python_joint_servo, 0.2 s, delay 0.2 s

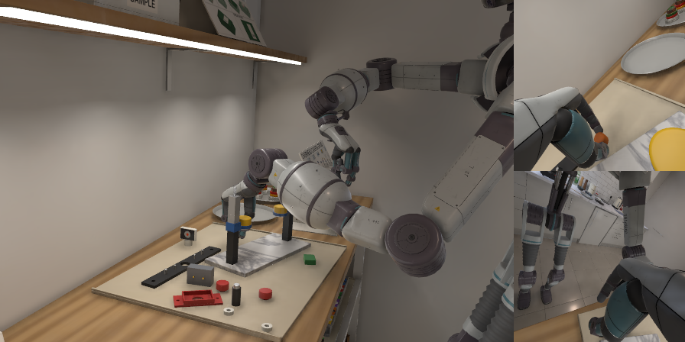R joints 104 39 -105 113 122 -61 -74, 476 -17 1032, 0 0 -100, -69 72 0, 17, tips 22 32 153, 23 84 154, 9 54 92. L joints 40 26 -26 95 31 -71 5, 751 167 878, 1 1 -100, -93 37 -1, 8, tips 22 -38 153, 24 -76 155, 9 -55 79. Torso joints 544. Base. Camera 304 1468 1327, 28 -94 -19, -95 -30 5
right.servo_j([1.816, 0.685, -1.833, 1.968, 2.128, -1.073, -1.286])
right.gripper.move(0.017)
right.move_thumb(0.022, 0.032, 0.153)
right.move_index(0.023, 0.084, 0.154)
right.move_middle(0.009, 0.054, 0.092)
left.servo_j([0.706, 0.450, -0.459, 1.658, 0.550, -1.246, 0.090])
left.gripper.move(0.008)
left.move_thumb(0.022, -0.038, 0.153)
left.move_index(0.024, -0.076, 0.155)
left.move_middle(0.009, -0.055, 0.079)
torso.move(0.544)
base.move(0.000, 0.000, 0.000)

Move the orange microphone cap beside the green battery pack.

right.servo_j([1.816, 0.684, -1.834, 1.968, 2.127, -1.073, -1.285])
right.move_index(0.023, 0.085, 0.154)
left.servo_j([0.512, 0.573, -0.394, 1.913, 0.570, -1.274, 0.153])
left.gripper.move(0.000)
left.move_thumb(0.023, -0.048, 0.150)
left.move_index(0.025, -0.066, 0.152)
